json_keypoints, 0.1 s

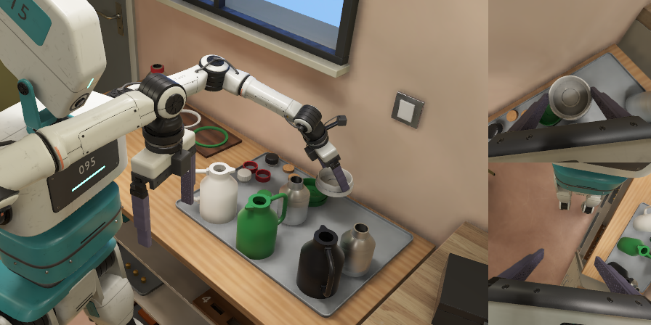R 371 -33 435, 0 0 -100, 0 100 0, 128. L 500 657 144, 31 37 -87, 76 -65 0, 105. Base. Camera 826 -650 1107, -36 73 -58, 88 47 5
{"right": {"points": [371.0, -33.6, 554.9, 370.8, -107.5, 434.9, 370.9, 40.5, 435.0]}, "left": {"points": [462.5, 612.4, 248.8, 548.0, 616.4, 143.9, 452.2, 697.4, 143.9]}, "base": [0.0, 0.0, 0.000]}

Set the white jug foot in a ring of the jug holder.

{"right": {"points": [370.8, -33.7, 555.0, 370.8, -107.6, 434.9, 370.9, 40.4, 435.1]}, "left": {"points": [433.2, 618.4, 277.8, 515.0, 630.7, 172.9, 420.1, 700.1, 172.9]}, "base": [-0.1, 0.0, 0.000]}
